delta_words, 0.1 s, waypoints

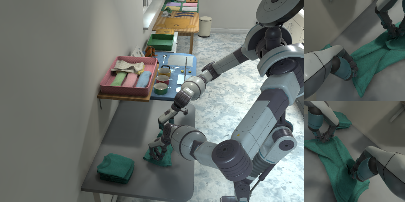R 88 1097 1280, 11 99 -2, -99 10 -8, 0, tips 20 47 154, 30 63 155, 5 60 155. L 34 1114 1076, 13 99 -7, 89 -15 -42, 0, tips 20 -52 152, 31 -65 155, 6 -64 154. Base. Camera 1892, -1 56 83, 100 1 0

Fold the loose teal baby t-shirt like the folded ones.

R right 1 up 1 tipaway 0t505535485i499476489m502490494 L right 0 tipleft 1t501497500i500502499m500500500 B500500500
